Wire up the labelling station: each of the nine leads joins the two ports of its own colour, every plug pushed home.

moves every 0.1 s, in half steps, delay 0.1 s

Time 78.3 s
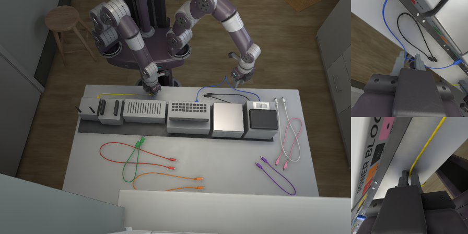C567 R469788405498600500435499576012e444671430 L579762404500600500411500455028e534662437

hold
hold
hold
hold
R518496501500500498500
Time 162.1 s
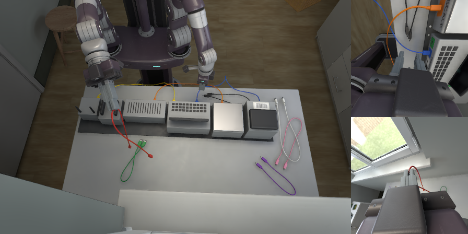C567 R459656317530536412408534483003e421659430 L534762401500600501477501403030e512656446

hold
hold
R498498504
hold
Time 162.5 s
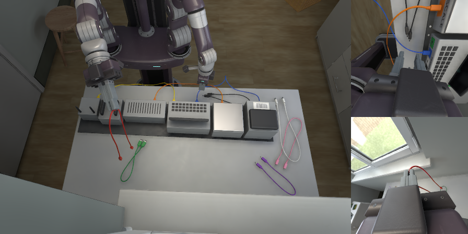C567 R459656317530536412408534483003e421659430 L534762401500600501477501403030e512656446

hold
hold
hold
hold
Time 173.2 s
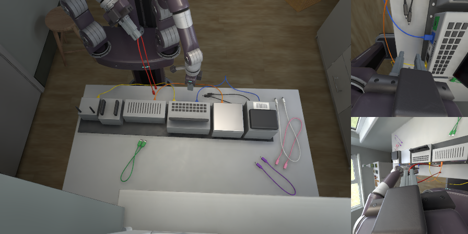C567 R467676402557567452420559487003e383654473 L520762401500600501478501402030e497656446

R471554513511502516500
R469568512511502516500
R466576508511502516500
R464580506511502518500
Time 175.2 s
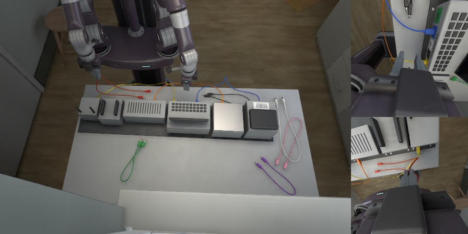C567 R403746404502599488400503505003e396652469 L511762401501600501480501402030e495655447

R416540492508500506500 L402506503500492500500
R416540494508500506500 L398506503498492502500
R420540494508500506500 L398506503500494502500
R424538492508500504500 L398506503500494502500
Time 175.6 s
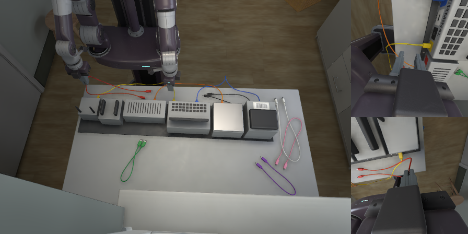C567 R386755403500600495400500505003e396652457 L490764402502600500485501401030e490655448

R432532493508500502500 L400506501500492504500
R444526495506502502500 L406506502500492504500
R460518496 L426504504
R474510497502500502500 L450502502498496504500
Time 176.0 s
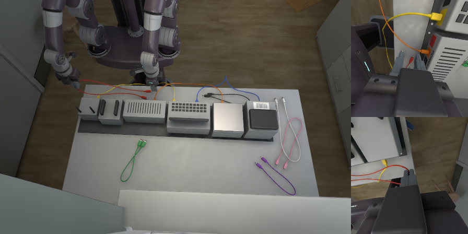C567 R375761402500600500400500506003e392654448 L472765402502600500490501401030e487655446

R488504499 L474500501
L492498500500500502500
hold
hold
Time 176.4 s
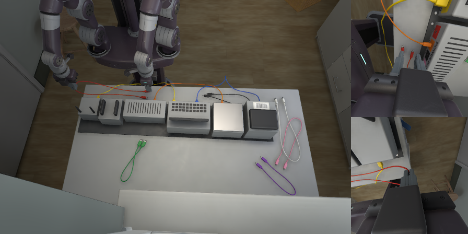C567 R373762401500600501400500506003e390654446 L467765402500600500491500400030e485656445

R500498500
hold
L502500500
hold
hold
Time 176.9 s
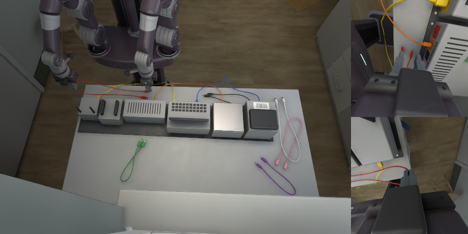C567 R372762401500600500400500506003e390654446 L467765402500600500491500400030e485656445

L502498500
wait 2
Re505512512 L492500508500494496500e500510510
L483502515500488494500e494510510
L475504521500482490500e488504503
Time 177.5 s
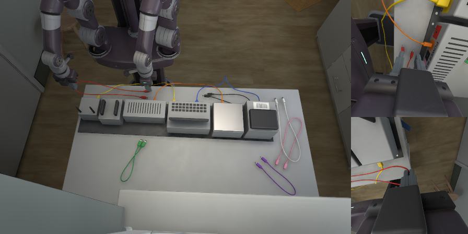C567 R372762401500600500400500506003e391656447 L465766404503600500495500400030e485657446

L473502523499480488500e480500493
L477504521502482490500e482502493
L483502515502486494500e486502495
L490502508e492502498
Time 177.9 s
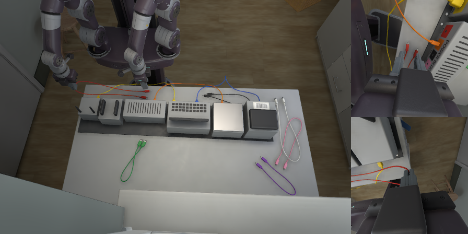C567 R372762401500600501400500506003e391656447 L461766408510600501507500400030e482657445

L498500504500498500500e496500500
Le498500500
hold
L500502500500500500494
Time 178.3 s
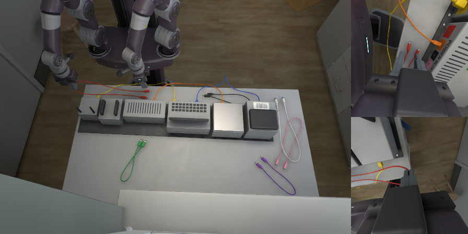C567 R372762401500600500400500506003e391655447 L460767408511599501509500400030e481657445

L498516500500502498500
L498534502500502496500
L498550502502504492500
L498558502502504490500
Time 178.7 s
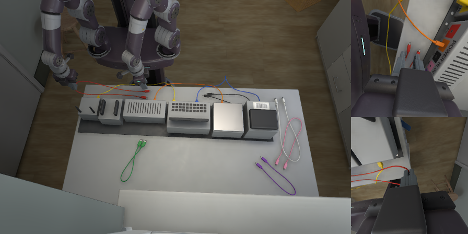C567 R372762401500600500400500506003e391655447 L459773408514599501508500400024e476660439

L498554502500504494500
L500544502498502498500
L502536502
L500528500500500500500
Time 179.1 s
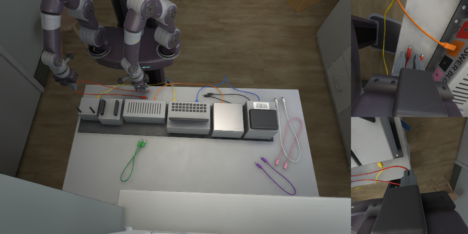C567 R372762401500600500400500506003e391655447 L459783408517598501506500400024e470664433

L500516500
L500506500500500500487
L502504502
L502508502
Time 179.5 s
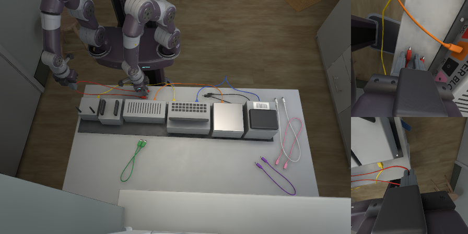C567 R372762401500600501400500506003e391655447 L459787408518598501506500400012e468667430

L502510502500500500497
L500510500500500500494
hold
L500510502500500500495
hold
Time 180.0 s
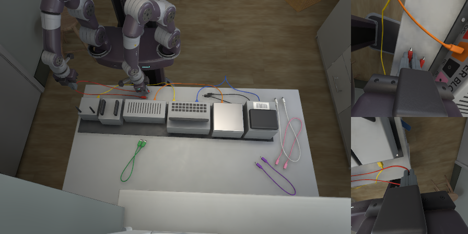C567 R373762401500600500400500506003e391655447 L459787408518598501506500400010e467667430

hold
hold
R500498500500500500525 L506492502
L516470499500502500500
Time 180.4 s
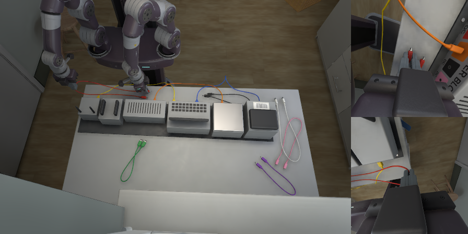C567 R372762401500600501400500506020e391656447 L459787408518598501506500400010e468667430

L538448496
R506498502498498500500 L562438495500502500500
R520498505498490500500 L578440494500504500500
R537500510500482500500 L584448492
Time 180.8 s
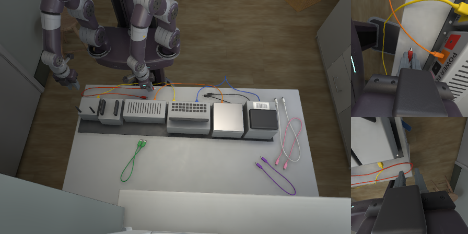C567 R374762401500600500400500503028e391655448 L470775407516599500504500400010e480660439

R555500513500474500500 L592460492500504498500
R565500515500466500500 L596472491500504498500
R571500517500462500500 L600482489500504496500
R571502517500462498500 L600486489500504496500
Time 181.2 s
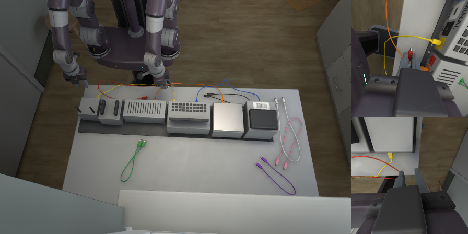C567 R387762404499600500402499480028e395655452 L491769405516599500501500400010e489657446

R569502517500464498500 L600488489500504496500
R569502517500464498500 L600488489500504496500
R571500517502462498500 L600486489500504498500
R571500515502462498503 L600486489500504498500
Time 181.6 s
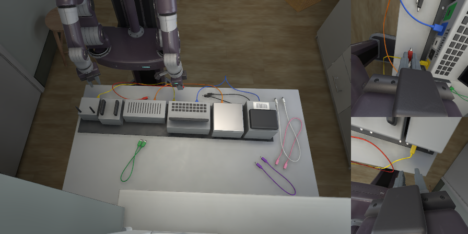C567 R400763407499600500410499457028e397654455 L509767402516599500499500400010e492656446

R571502511500464498500 L600488489500504496500
R572504507500464498500 L600488489500504496500
R572504501500462498500 L600486487500504498500
R572504495502462498500 L600486487500504498500
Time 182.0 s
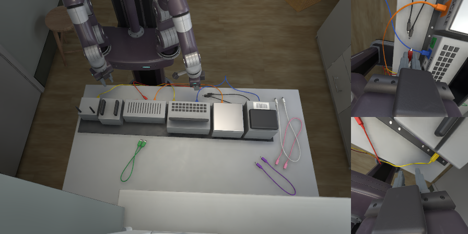C567 R417764409499600500427499431031e400655453 L533764400516599499495500400010e500657442

R572504489502464498500 L602486489500504496500
R569504487500464498500 L602488489500504496500
R569506485500462498500 L598488489500504498500
R569506483500462498500 L590488490
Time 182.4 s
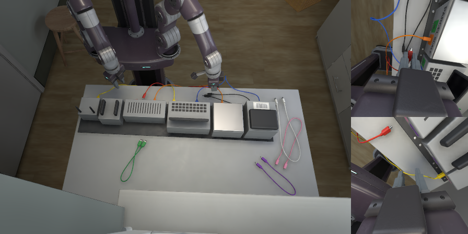C567 R432765406499600500449500414031e406656446 L554762397516599499492500400010e510659437

R569506481500462498500 L572488493500502498500
R569504483500464498500 L550492494
R567504483500464498500 L526494497
R563504483500464498500
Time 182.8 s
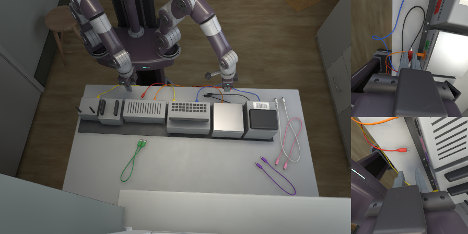C567 R445766403499600500470500404031e413659441 L566761396517599499491500400010e515661435

R551504488500470498500
R538502490500480498500
R520500495498490498500
R506500500498496498500
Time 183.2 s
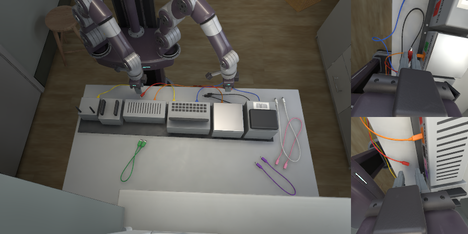C567 R455767400499600500489500401031e420662437 L566760395517598499491500400010e516662435

hold
hold
L498498502
hold
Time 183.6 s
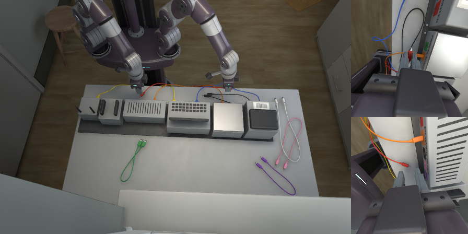C567 R455767400500600500490500400031e420662437 L566760395517599499491500400010e516662435

L496498502
hold
hold
hold
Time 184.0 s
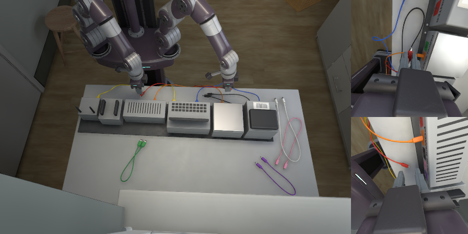C567 R455767400500600500490500401031e420662437 L566760396517599499491500400010e515661435

hold
R498498502500514500500
R498498504500528500500
R498498504500534500500
R498500504500536500500
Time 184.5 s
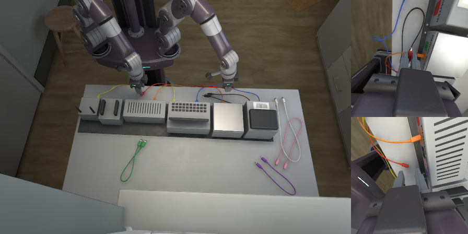C567 R455767400500600500477500403031e420662437 L566760396517599499491500400010e515661435

R498500506500538500500
R498498506500538498500
R498498504500538498500
R498498504500538500500
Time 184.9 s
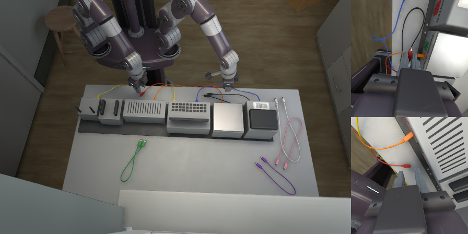C567 R455767401500600500454500411031e420662437 L566760396517599499491500400010e515661435

R498500506502538500500
R498498506502538500500
R498498506500538500500
R498498504500538500500
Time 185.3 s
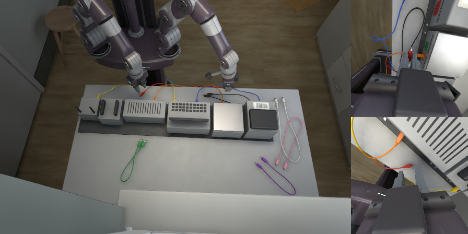C567 R455767402500600500428500431031e420661438 L566760396517599499491500400010e515661435

R498500504500536500500
R498500504500536500500
R498498506500538500500
R498498506500538498500
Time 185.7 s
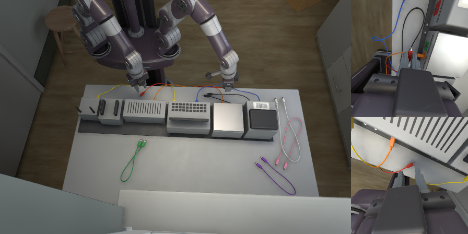C567 R455767403499600500411500454031e420661438 L566760396517599499491500400010e515661435

R498500506500538498500
R498500504500538500500
R498498504500538500500
R498498506500536500500
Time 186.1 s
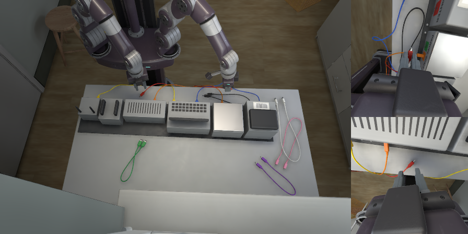C567 R455767403500600500402500481031e420661439 L566760396517599499491500400010e515661435

R498498506500536500500
R498498504500538500500
R498498504500538500500
R498500506500538500500
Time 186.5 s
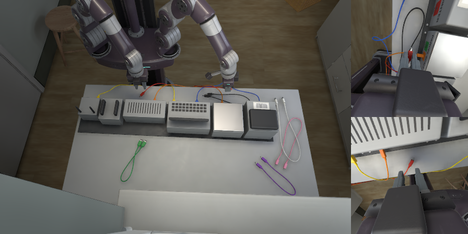C567 R455767404499600500400499509031e419661439 L566760396517599499491500400010e515661435

R498500506500538498500
R498498504500536498500
R498498504500538500500
R498498506500538500500
